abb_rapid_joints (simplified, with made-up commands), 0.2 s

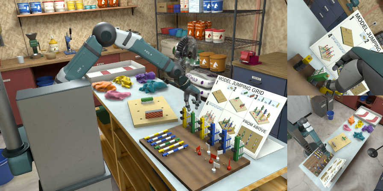R joints 98 37 92 17 -15, -19 -629 164, -14 6 -99, 7 -100 -7, 18, tips 16 23 124, 15 70 125, 6 43 74. Torso joints 703. Base. Camera -913 20 684, 85 -36 -37, -42 -91 -7
MoveAbsJ [97.7,37.2,91.9,17.0,-14.5], v10, fine, tool0;
g_MoveTo 18.3;
Set_thumb [15.6,23.4,124.4];
Set_index [15.4,69.9,125.4];
Set_middle [6.3,43.4,74.5];
Set_torso [703.0];
Set_base [0.0,0.0,0.0];

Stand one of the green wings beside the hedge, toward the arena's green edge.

MoveAbsJ [97.7,39.0,92.0,15.4,-15.0], v100, fine, tool0;
g_MoveTo 18.5;
Set_thumb [15.4,23.4,124.4];
Set_index [15.2,70.5,125.7];
Set_middle [6.2,43.4,74.7];
Set_base [0.1,0.0,0.0];
